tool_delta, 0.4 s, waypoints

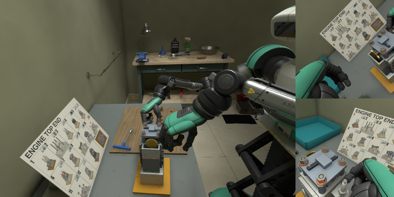R 5 445 603, 14 88 -45, -96 1 -29, 11, tips 14 29 124, 16 66 126, 6 43 74, -10 40 65, -22 39 59. L 71 332 367, 2 100 -1, 98 -2 -22, 24, tips 15 -28 124, 24 -66 125, 6 -67 125, -10 -40 66, -21 -39 59. Base. Camera 646, -2 44 90, 100 4 0

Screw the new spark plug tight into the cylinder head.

R501501499503501492493t500504499i499494499m499500501r500500501l500500501 L499500500500500500501t500500500r500500500l500500500 B500500500
